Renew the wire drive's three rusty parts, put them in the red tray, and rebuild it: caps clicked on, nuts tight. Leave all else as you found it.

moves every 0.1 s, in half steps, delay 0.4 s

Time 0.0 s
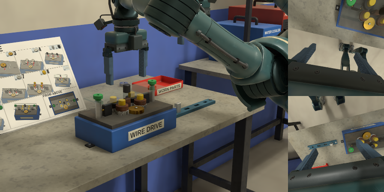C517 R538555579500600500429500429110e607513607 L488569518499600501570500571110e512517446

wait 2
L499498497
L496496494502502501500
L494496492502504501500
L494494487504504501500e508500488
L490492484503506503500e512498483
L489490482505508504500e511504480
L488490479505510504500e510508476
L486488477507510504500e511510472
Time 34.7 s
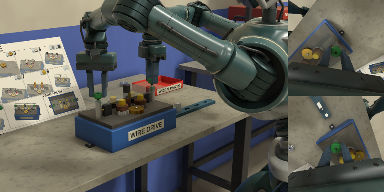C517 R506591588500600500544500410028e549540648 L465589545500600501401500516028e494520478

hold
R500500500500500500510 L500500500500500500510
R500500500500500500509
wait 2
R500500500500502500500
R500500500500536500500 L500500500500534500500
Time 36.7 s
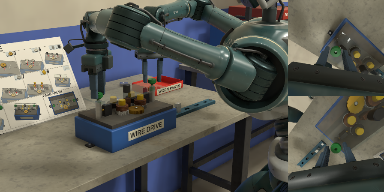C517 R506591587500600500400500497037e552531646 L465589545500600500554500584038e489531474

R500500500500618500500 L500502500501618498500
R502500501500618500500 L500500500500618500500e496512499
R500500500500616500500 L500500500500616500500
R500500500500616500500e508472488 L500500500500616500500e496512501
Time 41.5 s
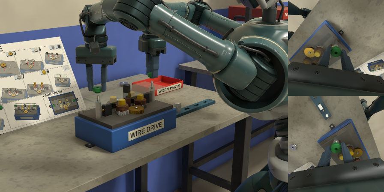C517 R506583589500600500536500407029e552537649 L465583542500600500403500523028e496519472

R520580567500598500500e555536537 L504594415500556500500e503566425
R520584569500598500500e555538532 L503598419501552498500e506574428
R520588567498596499500e554540528 L503596438501540498500e506562449
R519590565498592499500e550540522 L503586465500524500500e498556474
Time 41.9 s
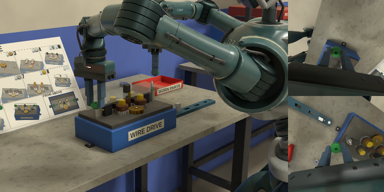C517 R510590602500600500473500404029e563541658 L465596522500600500422500563028e496527453

R513588550500570500500e537536516 L502566486497510501500e493548489
R508580528500542500500e515530507 L499544496e494526500
R505560512500520500500 L499522497500500500500e497508503
R501540504 L500508500
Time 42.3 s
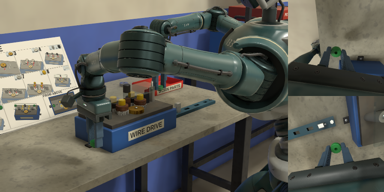C517 R515609617500600500415500447029e575550664 L466617507501600501448500585028e497542442

R500520500
hold
R500500500
hold
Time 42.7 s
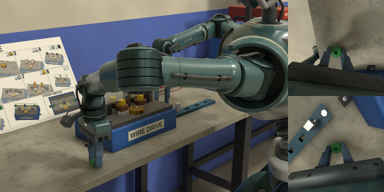C517 R517625623500600500404500473029e577555665 L466625505500600500450500587028e496545442

L502502501500500500514
R498500499
hold
hold
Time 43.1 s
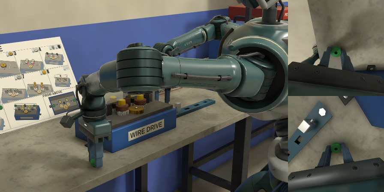C517 R517627623500600500404500473029e577555665 L466625505500600500450500586028e496545442

L500498500
L499480502
L500456506500504500495
L505430518500512500500
L510410535500522500500
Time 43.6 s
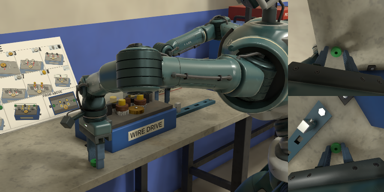C517 R516627623500600500404500473029e576555665 L466625505500600500450500586042e496545442

L516400549500528500500e497454528
L518400556501534498500e494450538
L518404562501538498500
L520410567500542500500
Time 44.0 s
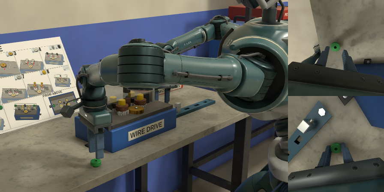C517 R516627623500600500404500473029e576555665 L467614508500600500455500589037e497540443

L526430582500550500500
L532456598500560500500e481476584
L535472608500566500500e482480595
L536474610501568498500e487484599
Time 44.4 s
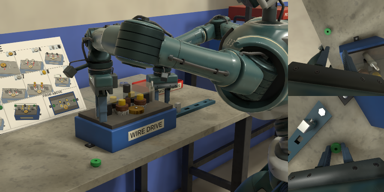C517 R516627623500600500404500473029e576555665 L471592521500600500481500598037e495530452

L535474606501564498500e492492598
L532476603502562501500e499496596
L528480584502552501500e503496581
L522486562500538500500
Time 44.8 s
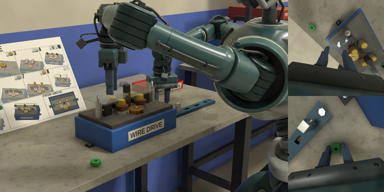C517 R516627623500600500404500473029e576555665 L478582543500600500528500596037e492526472

L512492535500522500500
L502498513502508501500
L499500502502502501500
hold
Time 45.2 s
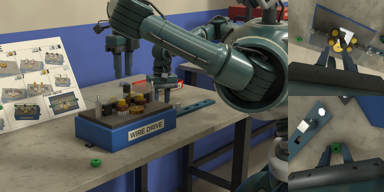C517 R516627623500600500404500473029e576555665 L485577563500600500565500576037e492525490

hold
L501514498
L501532496
L501544496
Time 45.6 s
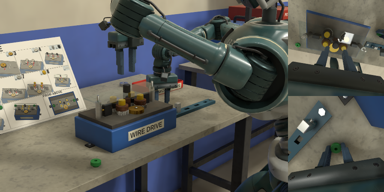C517 R516627623500600500404500473029e576555665 L486576566500600500570500571037e492525492

L499546497
L500542500
L500536500e496510501
L500524500
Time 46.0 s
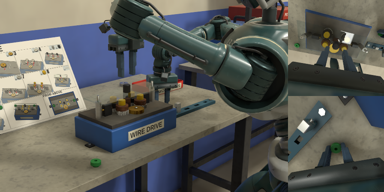C517 R516627623500600500404500473029e576555665 L486581566500600500570500571037e491528491

hold
hold
L500500500500500500472
hold
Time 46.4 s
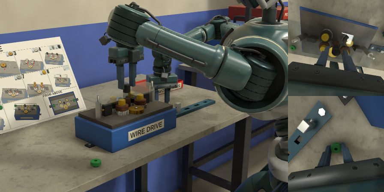C517 R516627623500600500404500473029e576555665 L486590566500600500570500571037e490531491

hold
hold
hold
hold
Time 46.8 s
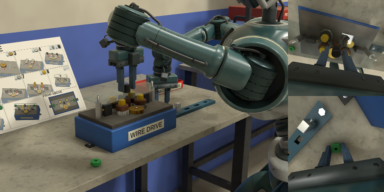C517 R516627623500600500404500473029e576555665 L486590566500600500570500571031e490531491

R500500500500500500513 L500486500
L500470500
L500458500
L495452496
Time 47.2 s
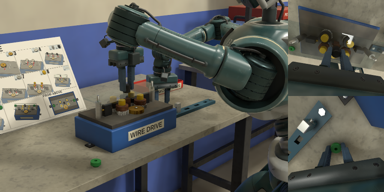C517 R516627623500600500404500473029e576555665 L486590566500600500570500571023e490531491

L476448476
R500496500 L453448449
R499476496 L433470428e499496439
R495450490502504501485 L419494413e497508432
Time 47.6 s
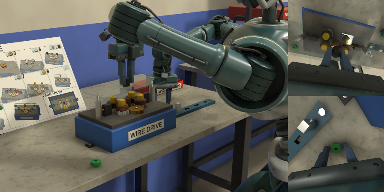C517 R516627623500600500404500473042e576555665 L485582565500600500570500571023e491528491

R486430472500516500500 L412508407e497516432
R475418454500524500500 L414510407e499518439
R468414442501530498500 L414508407e501518444
R466416435501536498500 L414508407e500520454
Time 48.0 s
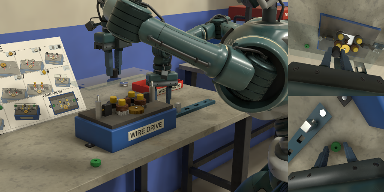C517 R516621622500600500403500474040e576553665 L472576551500600500570500571023e490527478

R463416433500538500500 L412508407e501518463
R461418431500536500500 L414510407e501518471
R460426428500538500500 L417524412e498522480
R458436421500542500500 L425544419e494528486
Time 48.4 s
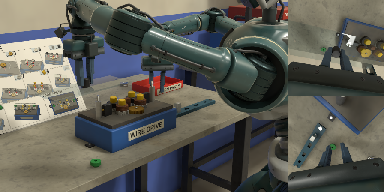C517 R509603610500600500400500497027e565545660 L452578530500600500570500571023e490532466

R452462413500546500500 L447578443e492538487
R446488405500550500500 L472606470e489550488
R446502405499552502500 L488622490e493550489
R451504411499548502500 L497622497500500500500e493548496
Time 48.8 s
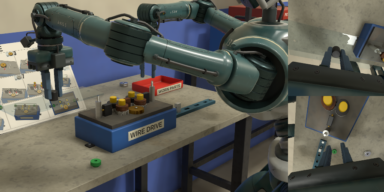C517 R500586594500600500404500527027e551534648 L434584510500600500570500571023e490537461

R460504428499538502500 L502606501e494544500
R472506451499526502500 L502586501e495536503
R486504477497514501500 L501558503
L501534503
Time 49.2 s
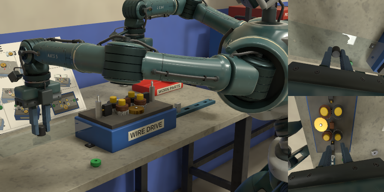C517 R489584573500600501420500560027e537530630 L430609506500600500570500571023e488548459

L501514503
R500500500
hold
hold
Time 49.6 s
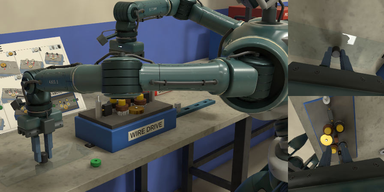C517 R485585566500600500429500570027e534530623 L430623506500600500570500571023e487554460

R499524502
R499550502500502500500
R499560502
R499558502
R500552500
